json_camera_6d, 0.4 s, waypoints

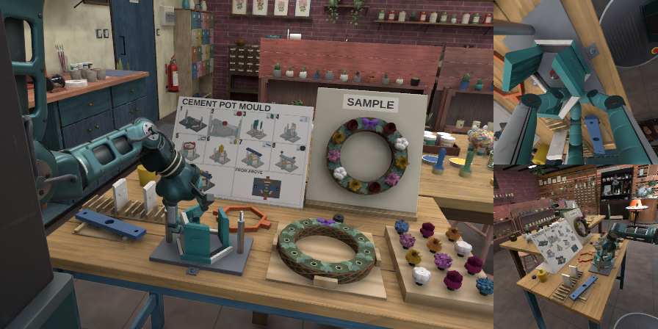R -150 138 815, -5 85 52, -95 13 -29, 13, tips 0 -20 153, 10 6 150, -11 6 150. Base. Camera 520, 4 -93 -37
{"arm": {"position": [-0.150, 0.138, 0.815], "rotation": [0.316, 0.509, -0.801, -0.947, 0.128, -0.293], "gripper": 0.013, "thumb": [0.000, -0.020, 0.153], "index": [0.010, 0.006, 0.150], "middle": [-0.011, 0.006, 0.150]}, "base": [0.000, 0.000, 0.000]}

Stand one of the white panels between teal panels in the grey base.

{"arm": {"position": [-0.150, 0.138, 0.815], "rotation": [0.317, 0.508, -0.801, -0.947, 0.128, -0.294], "gripper": 0.017, "thumb": [0.000, -0.020, 0.152], "index": [0.013, 0.008, 0.150], "middle": [-0.012, 0.007, 0.150]}, "base": [0.000, 0.000, 0.000]}
